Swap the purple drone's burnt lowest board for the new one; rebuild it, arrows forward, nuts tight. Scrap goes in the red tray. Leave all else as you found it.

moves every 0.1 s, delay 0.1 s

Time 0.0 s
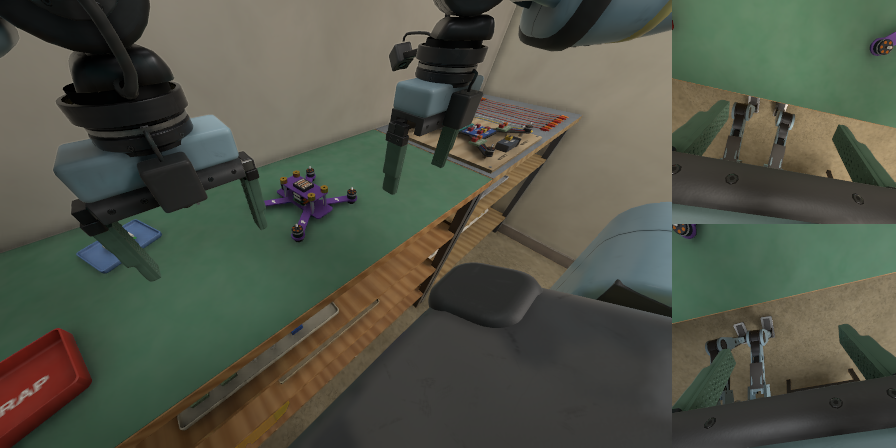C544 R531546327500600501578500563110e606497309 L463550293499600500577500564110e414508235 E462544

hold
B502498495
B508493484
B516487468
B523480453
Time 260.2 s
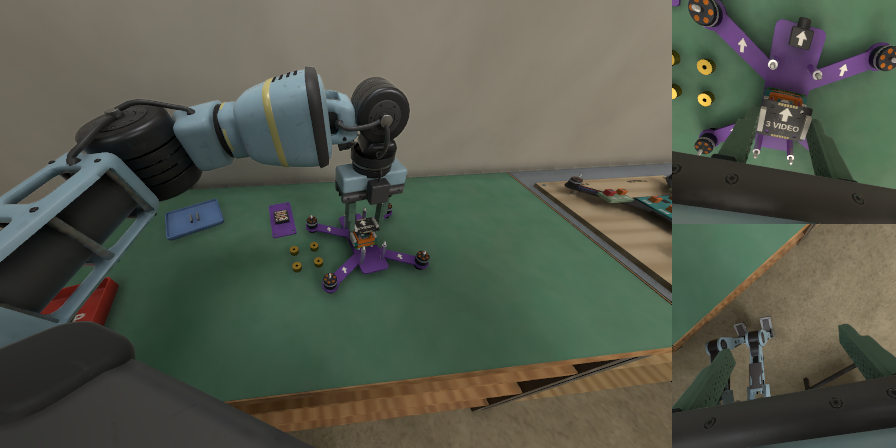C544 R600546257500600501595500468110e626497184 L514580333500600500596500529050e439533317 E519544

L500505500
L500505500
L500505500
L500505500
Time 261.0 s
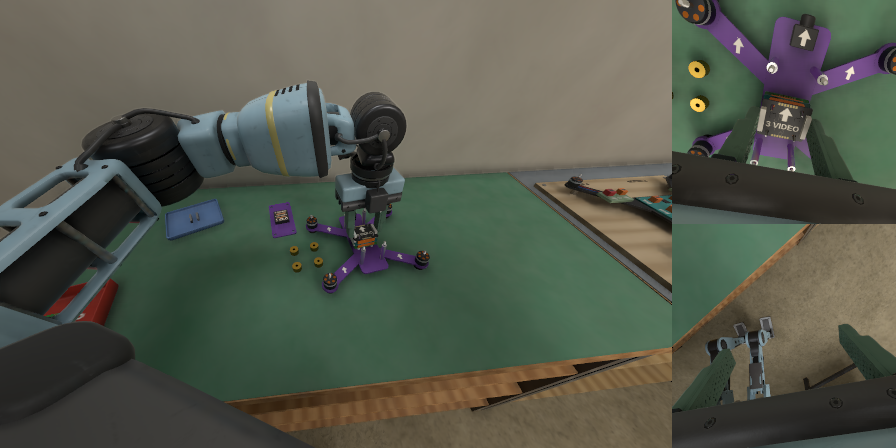C544 R600546257500600501595500468110e626497184 L514584333500600500596500529050e439536317 E519544

L500505500
L500506500
L500500500
hold
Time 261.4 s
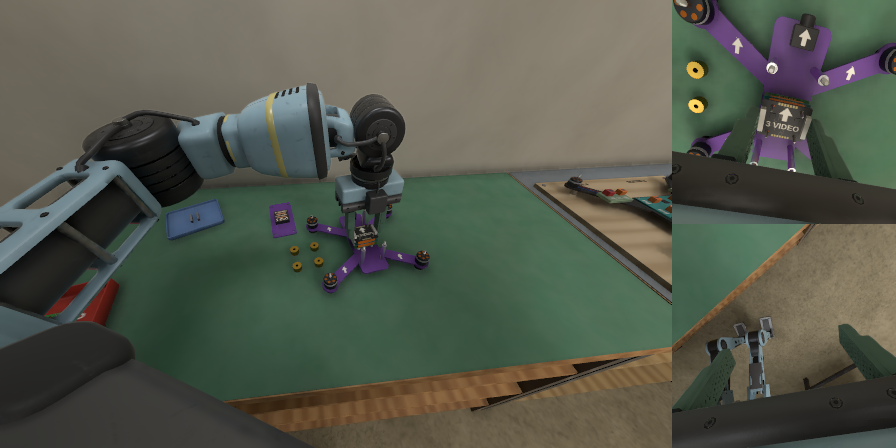C544 R600546257500600501595500468110e626497184 L514584333500600500596500529050e439536317 E519544

hold
hold
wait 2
L500500500500500500510
hold
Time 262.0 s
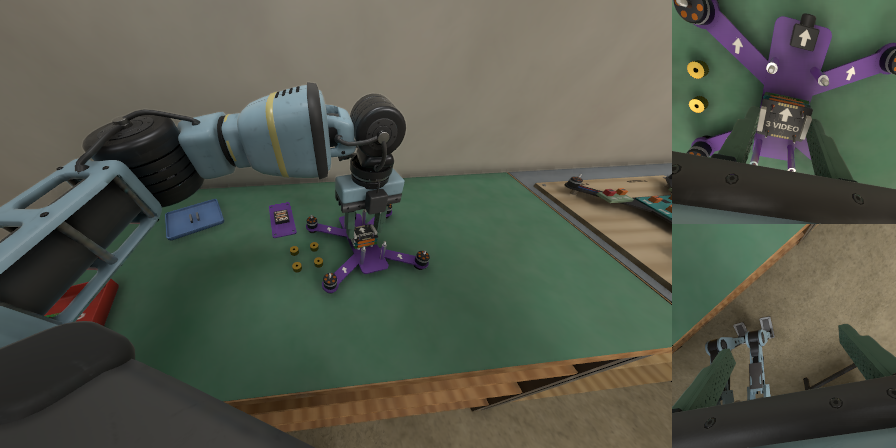C544 R600546257500600501595500468110e626497184 L514584333500600500596500529050e439536317 E519544

hold
hold
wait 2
L500487500
L497476501
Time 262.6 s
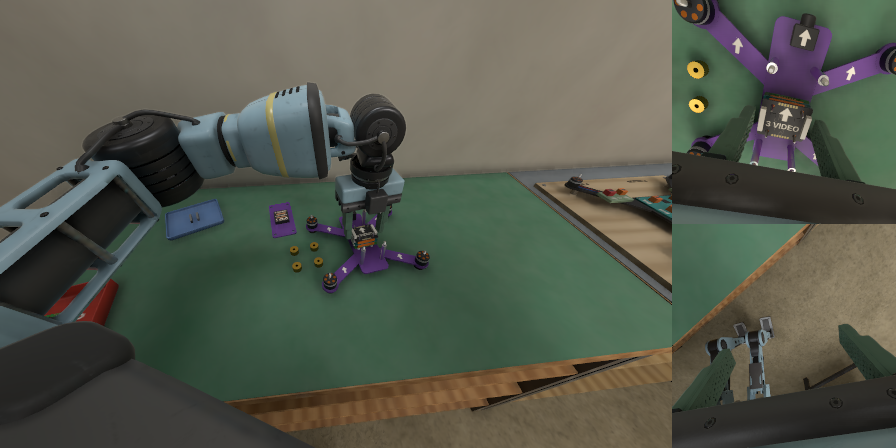C544 R600546257500600501595500468110e626497184 L514584333500600500596500529060e439535317 E519544

L485474507
L470481514
L459489520
L455496521
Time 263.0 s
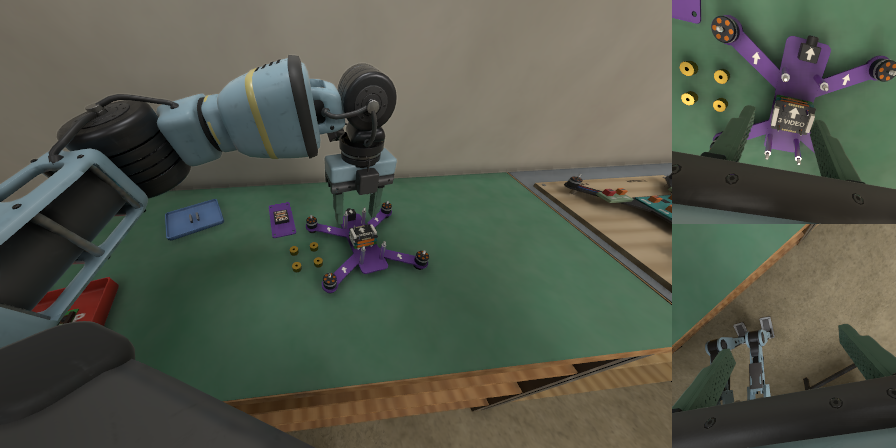C544 R600546257500600501595500468110e626497184 L505574337500600500596500529060e430532316 E519544

L453500522500499500500
L453500522
L454500522e467500493
L453501522e469498492
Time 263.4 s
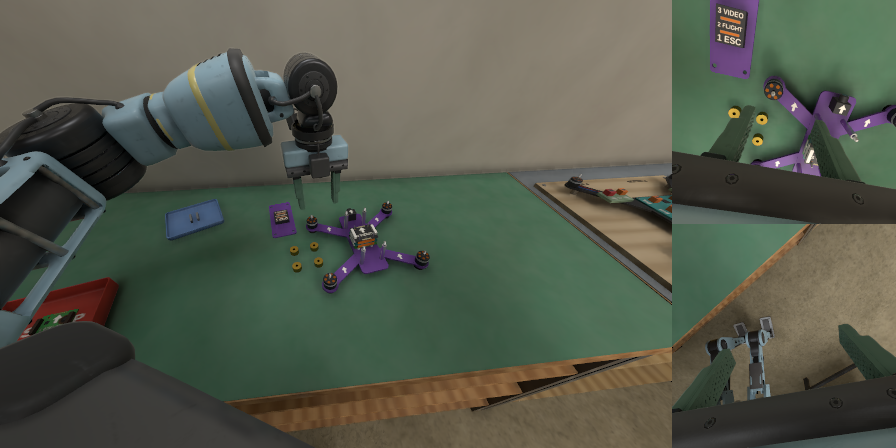C544 R600546257500600501595500468110e626497184 L485574346500600500595500530060e414533314 E519544

L454503522e471501491
L457508520
L472523513
L488536505
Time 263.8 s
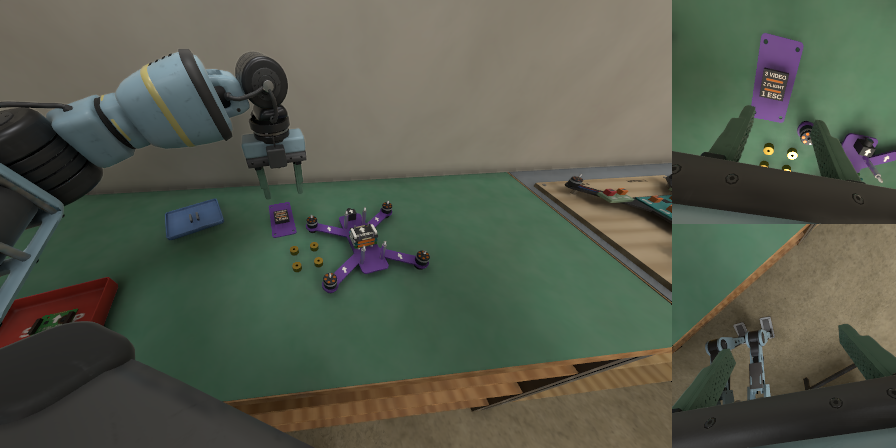C544 R600546257500600501595500468110e626497184 L466576355501600500595499530060e404535310 E519544

L498534501
L501524500
L501512500
hold
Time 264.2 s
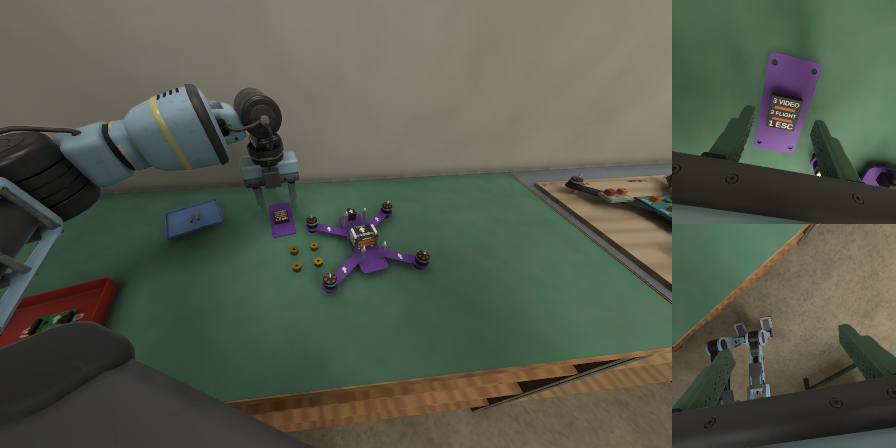C544 R600546257500600501595500468110e626497184 L464589355500600500595500530060e402540310 E519544

hold
L500506500500500500489
L500512500
L499512500
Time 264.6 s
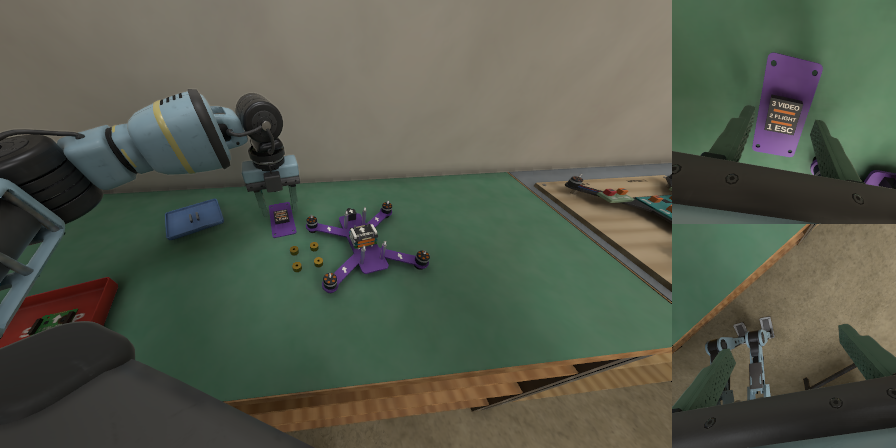C544 R600546257500600501595500468110e626497184 L465591355500600500595500530049e402541310 E519544

L500508500
L500505500
hold
hold
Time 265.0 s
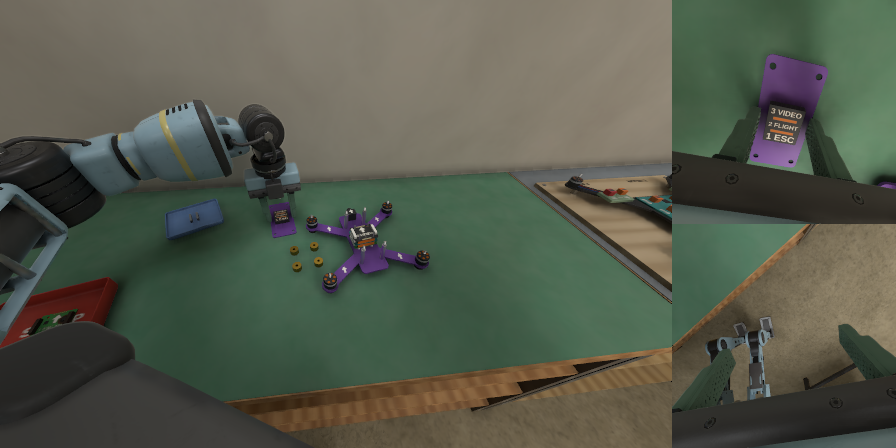C544 R600546257500600501595500468110e626497184 L465594355500600500595500530049e402542310 E519544

hold
L500500500500499500483
hold
hold
hold
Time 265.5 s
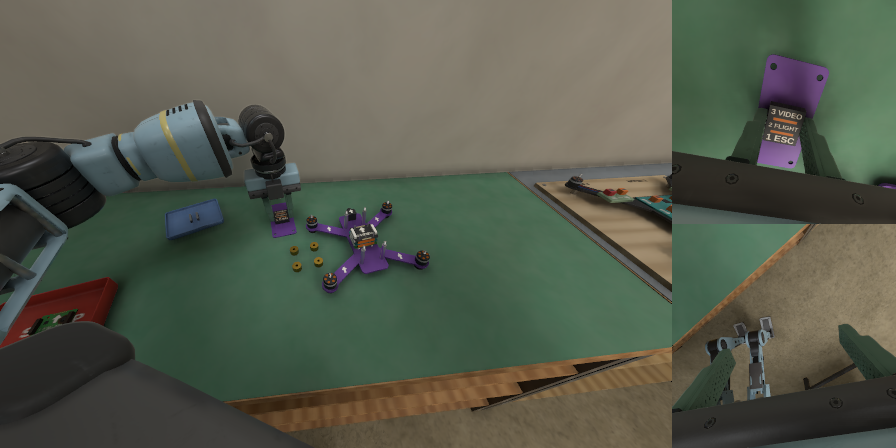C544 R600546257500600501595500468110e626497184 L464594355500600500595500531034e402542310 E519544

hold
L500500500500500500497
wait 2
L500488500
L500474500
L500461500
L502457498
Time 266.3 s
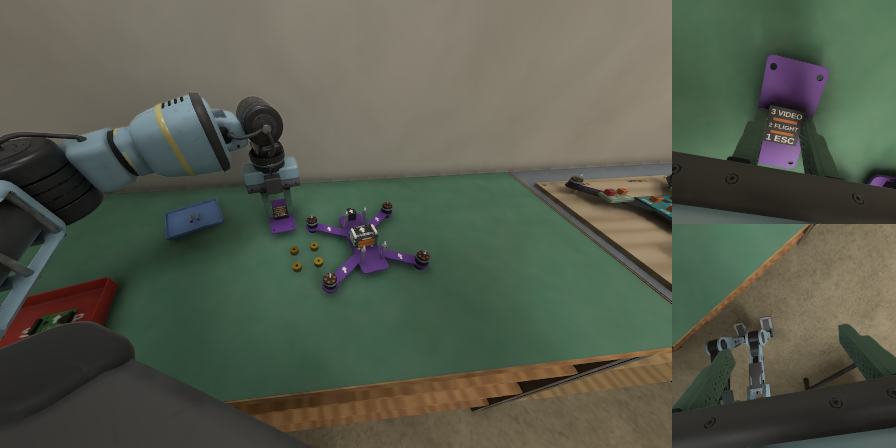C544 R600546257500600501595500468110e626497184 L464587355500600500595500531034e403538310 E519544

L515464493
L530476487500501500500e520484507
L540489482
L543496480
